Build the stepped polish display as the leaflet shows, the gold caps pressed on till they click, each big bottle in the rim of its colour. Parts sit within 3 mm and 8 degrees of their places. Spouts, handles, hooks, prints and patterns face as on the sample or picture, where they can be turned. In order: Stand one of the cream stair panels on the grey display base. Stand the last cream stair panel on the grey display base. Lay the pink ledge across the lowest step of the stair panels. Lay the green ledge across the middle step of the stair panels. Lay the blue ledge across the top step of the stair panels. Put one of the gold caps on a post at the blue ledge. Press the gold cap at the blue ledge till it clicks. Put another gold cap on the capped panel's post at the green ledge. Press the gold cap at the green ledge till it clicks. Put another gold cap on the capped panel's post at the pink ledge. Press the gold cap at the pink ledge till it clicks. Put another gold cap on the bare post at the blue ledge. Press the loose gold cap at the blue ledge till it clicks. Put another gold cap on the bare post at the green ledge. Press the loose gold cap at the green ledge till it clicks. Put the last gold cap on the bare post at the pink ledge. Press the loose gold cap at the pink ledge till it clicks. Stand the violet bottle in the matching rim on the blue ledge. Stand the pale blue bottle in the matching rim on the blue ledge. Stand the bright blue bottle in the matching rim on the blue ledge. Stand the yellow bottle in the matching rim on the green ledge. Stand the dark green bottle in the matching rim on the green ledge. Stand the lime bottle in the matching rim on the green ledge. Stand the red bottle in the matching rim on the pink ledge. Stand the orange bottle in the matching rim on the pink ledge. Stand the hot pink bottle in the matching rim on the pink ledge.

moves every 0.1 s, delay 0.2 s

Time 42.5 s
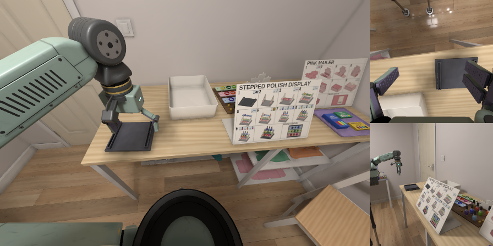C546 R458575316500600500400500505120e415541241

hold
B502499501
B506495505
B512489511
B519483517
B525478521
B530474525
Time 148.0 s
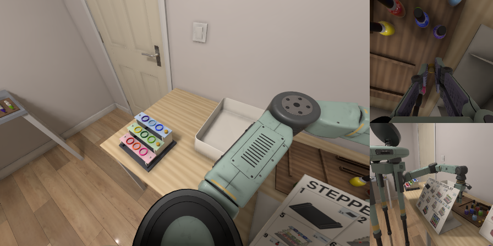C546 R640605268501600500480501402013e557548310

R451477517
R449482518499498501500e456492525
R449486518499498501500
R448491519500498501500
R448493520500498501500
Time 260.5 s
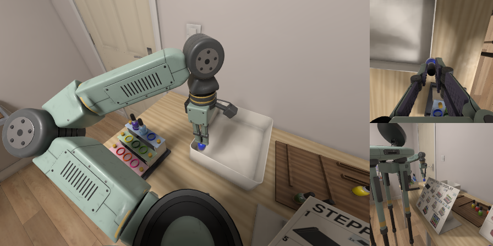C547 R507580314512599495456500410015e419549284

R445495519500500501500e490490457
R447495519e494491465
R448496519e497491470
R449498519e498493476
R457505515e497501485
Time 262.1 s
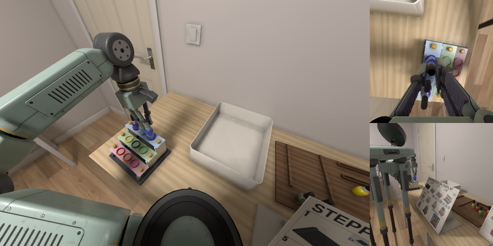C546 R462583330512599494456500410015e413548258

R500507500
R500505500
R500503500
hold
hold
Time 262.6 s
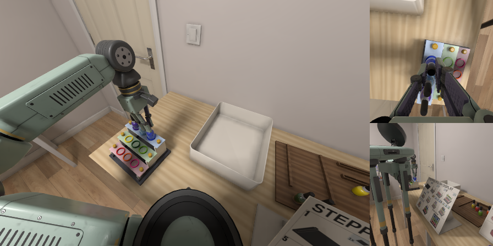C547 R461587330512599494456500410015e413547256

R500500500499500500511
hold
hold
hold
hold
hold
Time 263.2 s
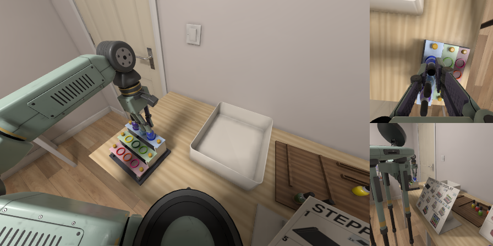C546 R461587330512599494456500410015e413547257

hold
hold
R500499500
R500492500501500500500
R501485500
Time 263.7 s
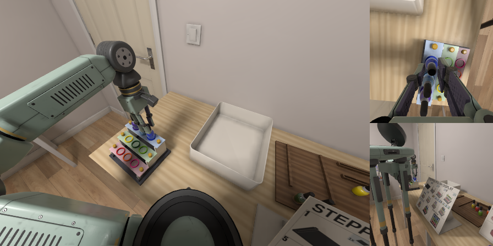C546 R461587330512599494456499410026e413547257

R500478500
R501476500
R509483498
R519493495
R534500492e505489505
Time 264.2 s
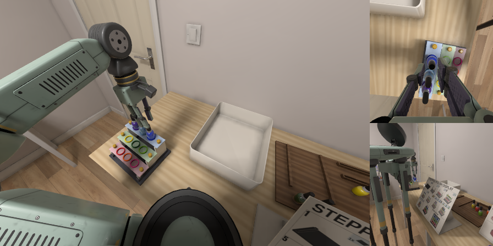C546 R463577330512599495456500410027e415542257

R545502490500500500504e507488510
R553502488e505498523
R554502487500500500500e506498528
R554503487500500500500e510491528
R555503487e512495535
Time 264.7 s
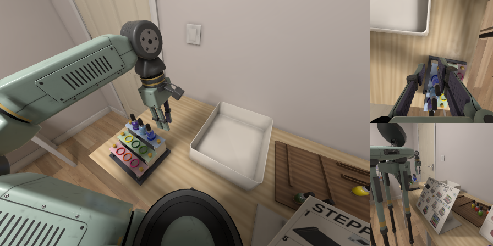C547 R489578324510599495456500410027e418539265

R557503487501500500500e515502545
R555503488501500500500e520503549
R555502487e525502551
R555502487500500500500e531502553
R556502487500500501500e539506559
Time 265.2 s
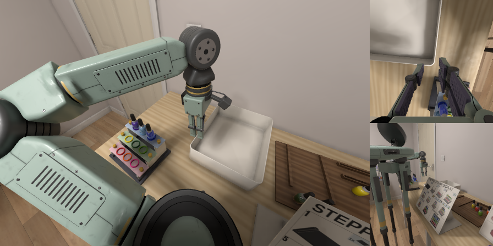C547 R515579318509600496456500410030e427537288

R556503487e545505556
R555503487501500500500e548504549
R555502487501500500500e554504545
R556502487e558501539
R554502488500500500500e559501532
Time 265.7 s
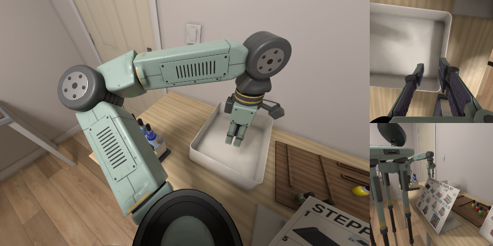C546 R545580310507600497456500410031e452538316

R555503487501500501500e562501527
R554503488e563504522
R554502488501500500500e563506517
R555502488501500500500e561500509
R556503488
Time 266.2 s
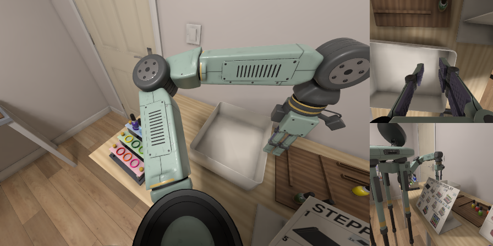C547 R576581303504600498456500410031e486539329

R555502489501500500500e559501499
R556502488501500500500e562511499
R555504488
R556503488501500500500
R556502489501500501500
